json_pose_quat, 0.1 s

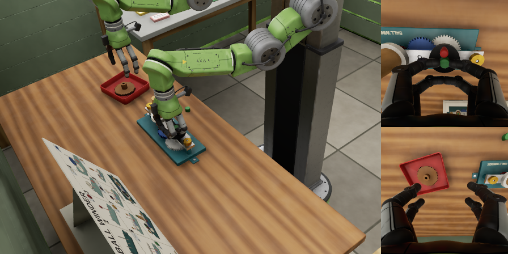R 482 -264 1000, 0 0 -100, 0 100 0, 90, tips 18 -53 146, 18 53 147, -18 53 146, -18 -53 146. L 499 58 917, 0 0 -100, 0 100 0, 12, tips 18 14 130, 18 -14 130, -18 -6 127, -18 5 127. Base. Camera 903 921 1780, -36 -65 -67, -83 56 -10
{"right": {"position": [0.482, -0.264, 1.000], "rotation": [0.001, -0.002, 1.000, 0.001], "gripper": 0.090, "thumb": [0.018, -0.053, 0.146], "index": [0.018, 0.053, 0.147], "middle": [-0.018, 0.053, 0.146], "ring": [-0.018, -0.053, 0.146]}, "left": {"position": [0.499, 0.058, 0.917], "rotation": [0.001, -0.002, 1.000, -0.001], "gripper": 0.012, "thumb": [0.018, 0.014, 0.130], "index": [0.018, -0.014, 0.130], "middle": [-0.018, -0.006, 0.127], "ring": [-0.018, 0.005, 0.127]}, "base": [0.000, 0.000, 0.000]}

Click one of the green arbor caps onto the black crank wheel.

{"right": {"position": [0.484, -0.264, 1.000], "rotation": [0.000, -0.002, 1.000, 0.000]}, "left": {"position": [0.499, 0.058, 0.916], "rotation": [0.001, -0.003, 1.000, -0.001], "gripper": 0.000, "thumb": [0.018, -0.008, 0.115], "index": [0.018, 0.017, 0.106], "middle": [-0.018, 0.016, 0.110], "ring": [-0.018, -0.017, 0.109]}}
